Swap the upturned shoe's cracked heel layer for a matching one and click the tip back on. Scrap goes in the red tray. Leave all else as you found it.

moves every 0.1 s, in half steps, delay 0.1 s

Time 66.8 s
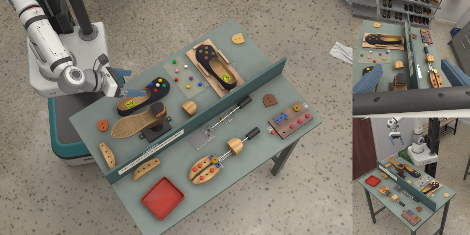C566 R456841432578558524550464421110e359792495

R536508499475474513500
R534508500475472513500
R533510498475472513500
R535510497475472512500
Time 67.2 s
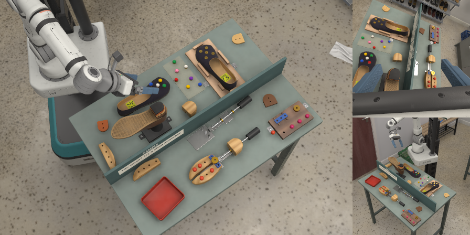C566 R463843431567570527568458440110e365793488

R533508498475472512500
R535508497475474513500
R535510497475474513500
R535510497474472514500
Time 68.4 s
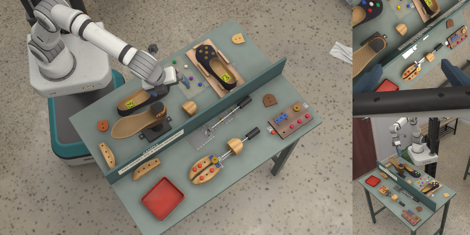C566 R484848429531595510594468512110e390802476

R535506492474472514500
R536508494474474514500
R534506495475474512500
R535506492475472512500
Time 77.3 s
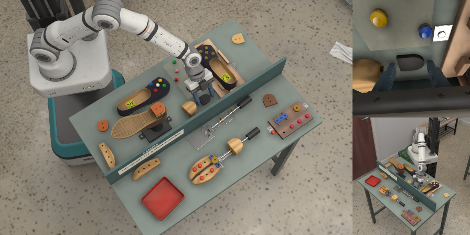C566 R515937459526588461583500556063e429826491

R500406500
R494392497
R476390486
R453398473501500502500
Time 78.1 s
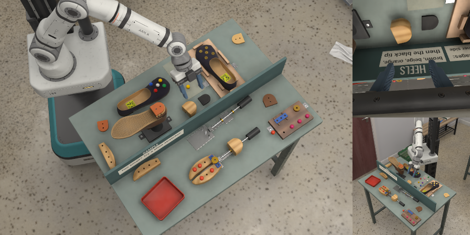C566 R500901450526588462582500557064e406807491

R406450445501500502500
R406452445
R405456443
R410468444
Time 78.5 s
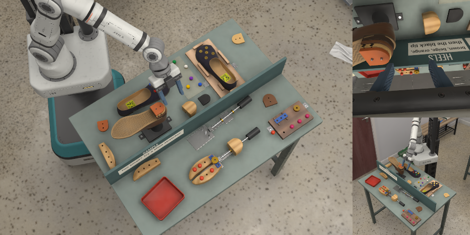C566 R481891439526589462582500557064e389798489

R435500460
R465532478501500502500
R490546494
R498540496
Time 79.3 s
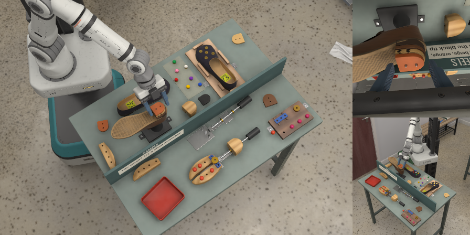C566 R469897432526589463582500557064e382796488

hold
R500498500500500500479
hold
hold
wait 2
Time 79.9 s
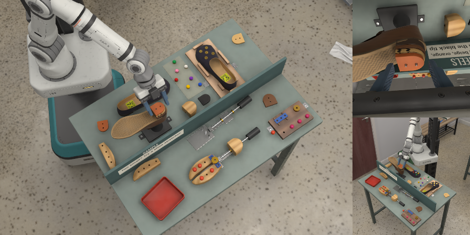C566 R469896432526589463582500557064e382796488

hold
hold
hold
hold
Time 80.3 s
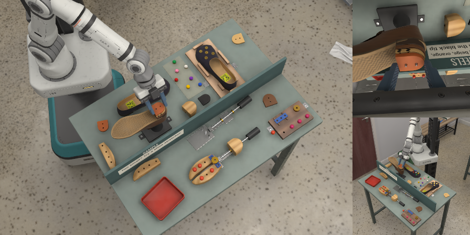C566 R469896432526589463582500557047e382796488

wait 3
R500486500500500500504
R501472502
R504456507
R510452518
R525458546500504500500
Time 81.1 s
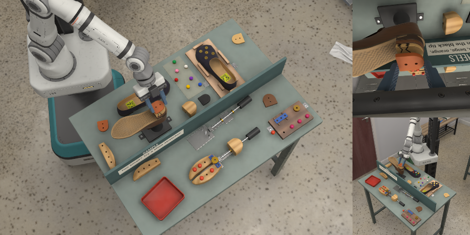C566 R469891432526589463582500557047e380796489

R540474574500508500500
R551496588500510500500
R550520587500508500500
R539554567500508500500
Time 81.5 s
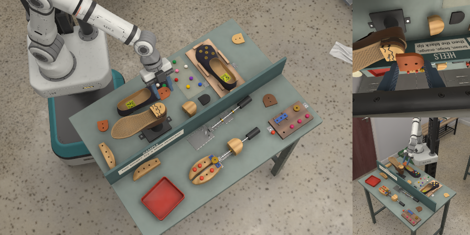C566 R476886445524589461585500553047e381796493

R526582547500508500500
R513602525502508499500
R506606511502508499500
R499608503500508500500
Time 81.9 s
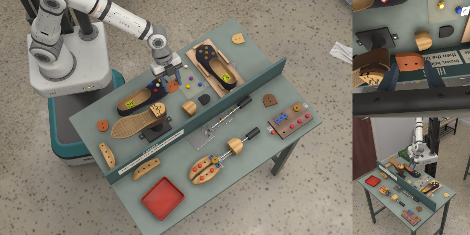C566 R482900456521589460588500548047e392799494

R500608500500506500500
R497604499500506500500
R497596499500506500500
R498576501
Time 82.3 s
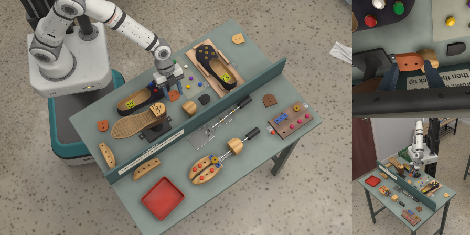C566 R483922456519589459590500543047e405806492

R500554500499502498500
R500536500
R500528500
R500516500
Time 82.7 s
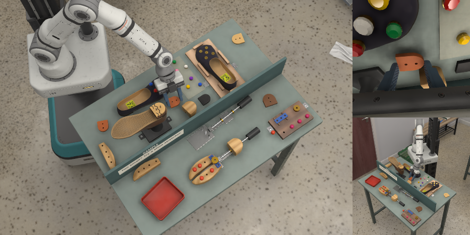C566 R482935456519589458591500541047e413811491

hold
hold
R500502500501500502520
hold
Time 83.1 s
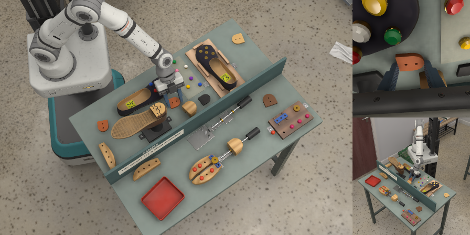C566 R482937456519589458591500541047e414812490

R500500500
hold
R500494500
R497476504
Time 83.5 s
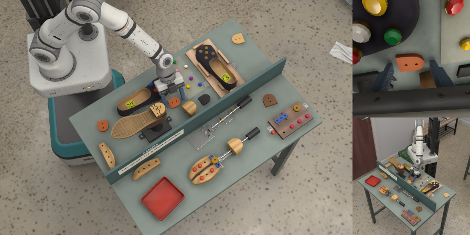C566 R482937456518589459591501541067e414812490

R495450512
R488424525502496499500
R484412536502494499500
R480404538500494500500
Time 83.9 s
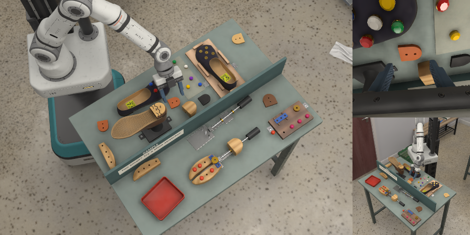C566 R481926459520589459590500543067e408808492

R478402530501494502500
R478402505503492501500
R477408474503490501500
R477420442501490502500
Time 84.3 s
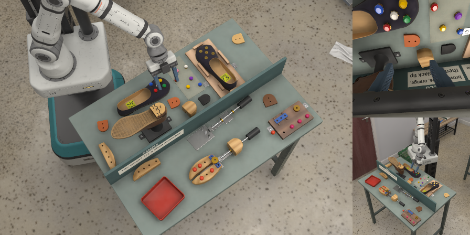C566 R476906463521590461588499548067e392799496

R478434423501492502500
R480448410503492501500
R482456405503492501500
R483468402501492502500
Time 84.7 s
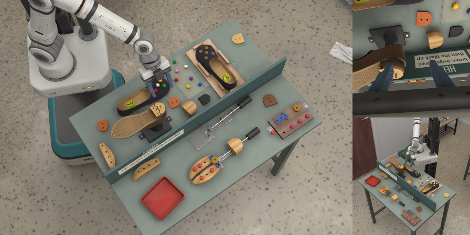C566 R472893447523590464585499553067e381796493

R484484408501492502500
R488512441
R495536475
R499544498
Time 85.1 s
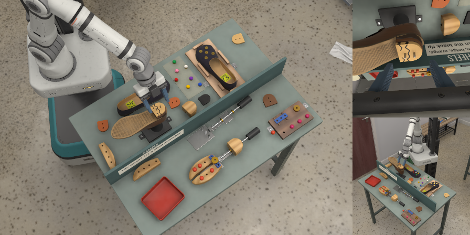C566 R469892432524591466582499557067e381796489

R501536502
R498520501
R499508503
hold
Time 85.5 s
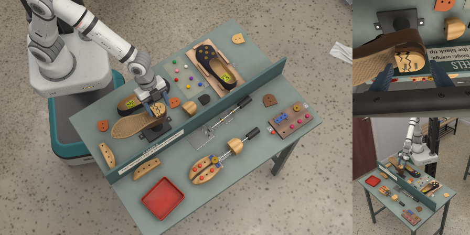C566 R469898432524591466582500557067e384797487

R500500500
R500500500500500500479
hold
hold
hold
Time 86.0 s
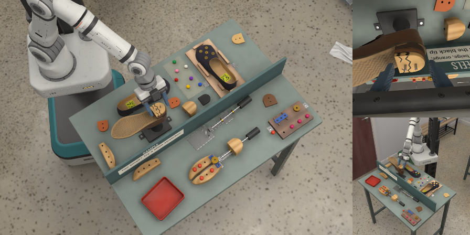C566 R469898432524591466582500557059e384797487

hold
hold
R500500500500500500495
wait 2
R500484500500500500504
R500470500
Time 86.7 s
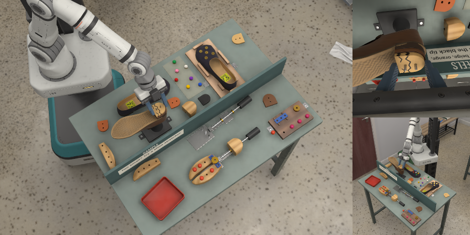C566 R469898432524591466582500557049e384797487

R500458500
R502456495
R502458474
R503466448
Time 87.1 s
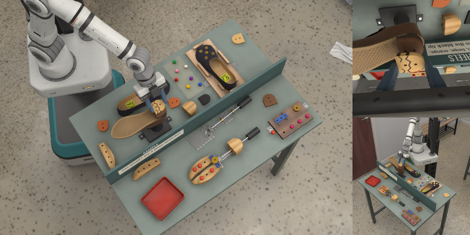C566 R469890432524591466582500557049e381796488

R505492417
R507518400
R507536393
R506540391
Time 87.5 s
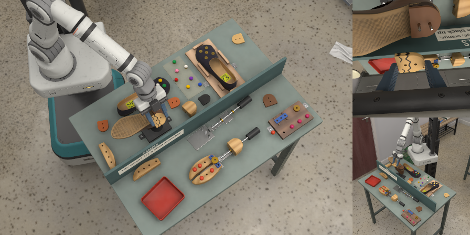C566 R470890415524591466582500557049e384798482

R507540393
R507542393
R507542393
R507540393
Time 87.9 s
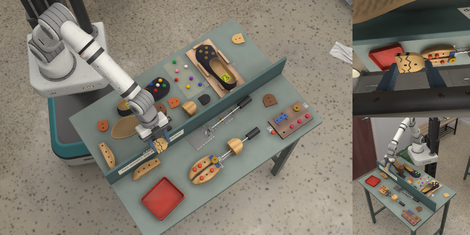C566 R472898393524591466582500557049e393805469

R507540393
R507540393
R507544393
R507546396
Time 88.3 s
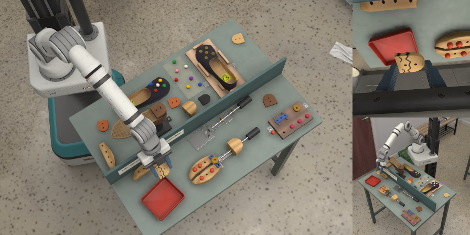C566 R474907371524591466582500557049e400816454

R506556403
R507564416
R503568448
R502562478
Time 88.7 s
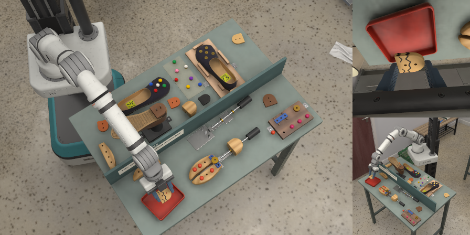C566 R475919352523591466582500557049e405831440

R499538498
hold
hold
hold
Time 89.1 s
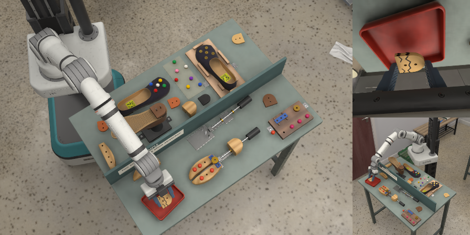C566 R475925351524591465582500557049e407836437

hold
R500516504
R499532510
R498542508
R499538503
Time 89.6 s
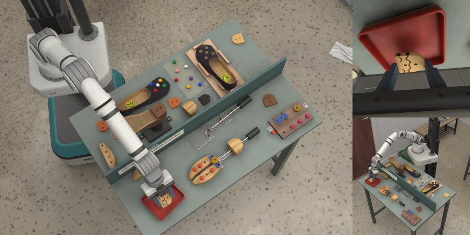C566 R475929352524591465582500557049e407836437

R498534501
R500526500
R500512500
R500504500
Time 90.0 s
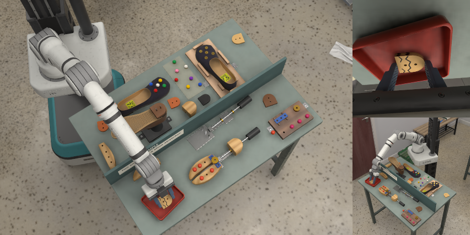C566 R475936352524591465582500557049e408839435

hold
hold
R500502500500500500510
R500502500500500500508
hold
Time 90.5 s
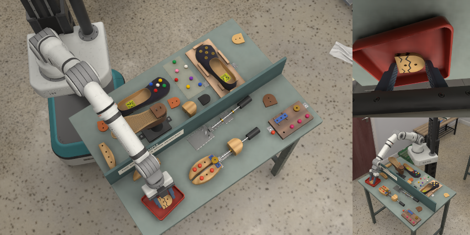C566 R475936352524591465582500557057e408839435

hold
R501482502
R501456502500498500500
R501422502499494498500
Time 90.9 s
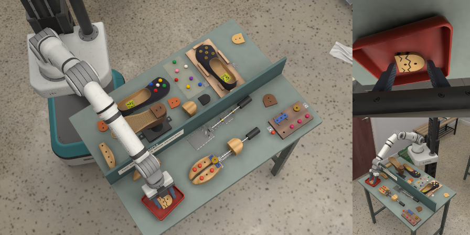C566 R475934352524591465582500557057e408839435

R500398500499490498500
R503386505500486500500
R508384514501484502500
R518396536500482500500
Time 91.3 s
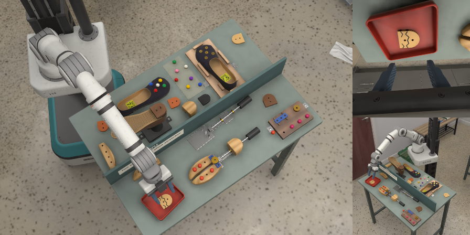C566 R475914353527591467578500563057e404831439

R528416564500480500500
R539444588500478500500
R545470603501478502500
R548488608501480502500
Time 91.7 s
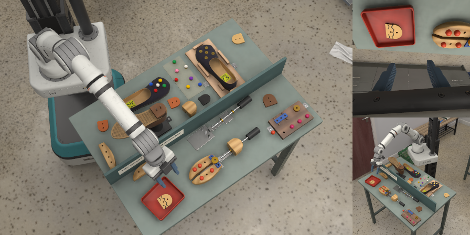C566 R481898367531591471568500573057e402822448

R549496610500482500500
R547500611500482500500
R547504611502482499500
R549502610502482499500
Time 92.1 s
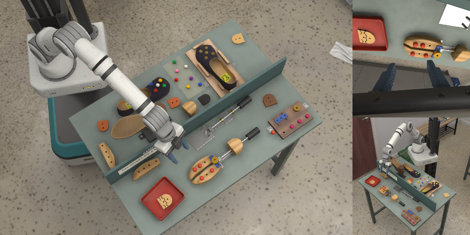C566 R491898389534591475558501582057e403816459

R548502608500482500500
R546500609501480502500
R547502611501480502500
R547502611502482499500
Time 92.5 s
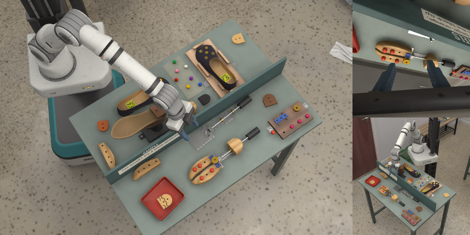C566 R501898412537591480546501589057e405812468

R547502611502482499500
R546502609500482500500
R548502608500482500500
R547502611500482500500
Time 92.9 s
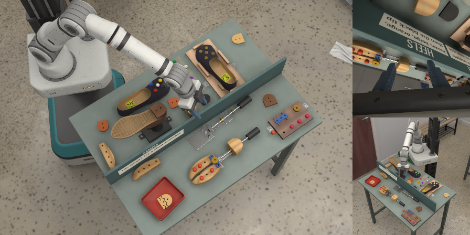C566 R511899434539591485535501594057e408811476

R547502611502482499500
R547502611501482502500
R548502608501482502500
R548502608500482500500
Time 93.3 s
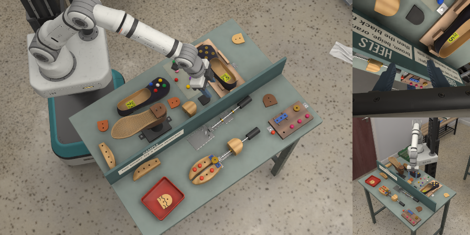C566 R520899457540591490523501597057e413812484

R546502609502482499500
R546502612502480499500
R547502611500480500500
R546502609500482500500
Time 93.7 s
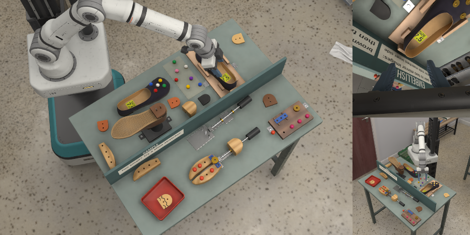C566 R530900479541591496510500600057e418815492

R546502609500482500500
R546502609502482499500
R547502611502482499500
R547504611502482499500
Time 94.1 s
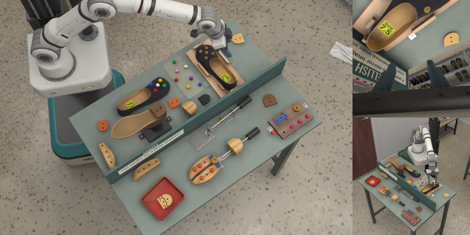C566 R539900502541591501497500600057e425821500

R546508609500480500500
R544520606500478500500
R542536600500478500500
R534562582502480499500
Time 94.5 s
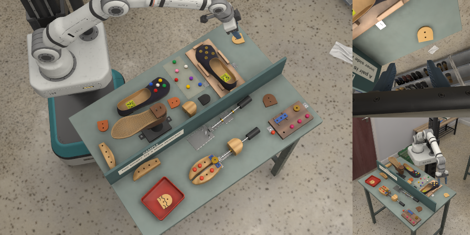C566 R549903524540591507483501598057e433831509

R521590550502484499500
R509598520502488499500
R501588506500490500500
R501558502
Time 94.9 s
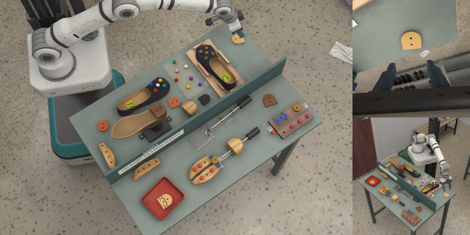C566 R553920534539591511472500596057e440842514

R500528500500496500500
R499506498
hold
hold
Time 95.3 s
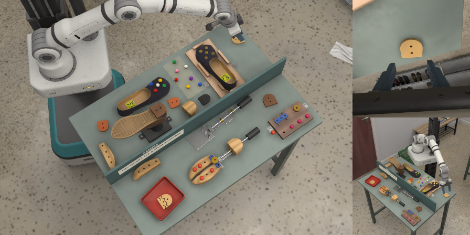C566 R552926534539591512470500595057e442845514

hold
R506518503500502500508
R510534506
R511544508500502500500
R509536504
